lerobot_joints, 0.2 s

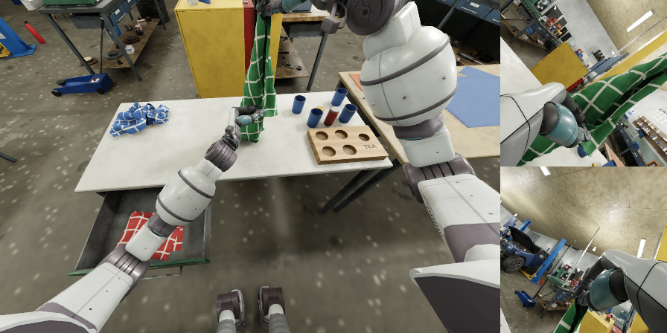R joints 67 41 -22 120 56 -46 12, 747 -100 1313, 60 51 -62, 47 40 79, 0, tips 20 55 153, 33 64 154, 5 64 156. L joints 40 21 -41 113 -14 -31 128, 718 -93 1013, 43 -90 -5, -90 -43 0, 0, tips 22 -49 154, 29 -65 156, 6 -62 154. Torso joints 491. Base. Camera 179 -7 1444, 55 -5 -84, -9 -100 0
{"right_j1.pos": 67.3, "right_j2.pos": 40.6, "right_j3.pos": -22.2, "right_j4.pos": 119.7, "right_j5.pos": 56.0, "right_j6.pos": -45.8, "right_j7.pos": 11.6, "right_grip.pos": 0, "right_thumb_x.pos": 20.4, "right_thumb_y.pos": 54.7, "right_thumb_z.pos": 153.3, "right_index_x.pos": 32.8, "right_index_y.pos": 64.5, "right_index_z.pos": 154.2, "right_middle_x.pos": 5.3, "right_middle_y.pos": 63.7, "right_middle_z.pos": 156.0, "left_j1.pos": 39.8, "left_j2.pos": 21.3, "left_j3.pos": -40.6, "left_j4.pos": 112.9, "left_j5.pos": -14.0, "left_j6.pos": -31.0, "left_j7.pos": 128.5, "left_grip.pos": 0, "left_thumb_x.pos": 21.5, "left_thumb_y.pos": -49.4, "left_thumb_z.pos": 154.2, "left_index_x.pos": 29.1, "left_index_y.pos": -64.8, "left_index_z.pos": 155.5, "left_middle_x.pos": 6.0, "left_middle_y.pos": -61.8, "left_middle_z.pos": 154.3, "t1.pos": 491.1, "forward.pos": 0.0, "left.pos": 0.0, "turn_left.pos": 0.0}

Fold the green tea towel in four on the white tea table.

{"right_j1.pos": 67.4, "right_j2.pos": 40.4, "right_j3.pos": -22.2, "right_j4.pos": 119.6, "right_j5.pos": 55.3, "right_j6.pos": -46.2, "right_j7.pos": 12.0, "right_grip.pos": 0, "right_thumb_x.pos": 24.6, "right_thumb_y.pos": 84.9, "right_thumb_z.pos": 139.6, "right_index_x.pos": 28.9, "right_index_y.pos": 47.8, "right_index_z.pos": 146.2, "right_middle_x.pos": 6.7, "right_middle_y.pos": 50.8, "right_middle_z.pos": 148.8, "left_j1.pos": 40.6, "left_j2.pos": 22.5, "left_j3.pos": -41.0, "left_j4.pos": 113.4, "left_j5.pos": -13.3, "left_j6.pos": -31.9, "left_j7.pos": 127.8, "left_grip.pos": 0, "left_thumb_x.pos": 25.0, "left_thumb_y.pos": -82.4, "left_thumb_z.pos": 139.5, "left_index_x.pos": 28.6, "left_index_y.pos": -40.6, "left_index_z.pos": 144.6, "left_middle_x.pos": 6.7, "left_middle_y.pos": -52.9, "left_middle_z.pos": 149.5, "t1.pos": 491.1, "forward.pos": 0.0, "left.pos": 0.1, "turn_left.pos": 0.0}
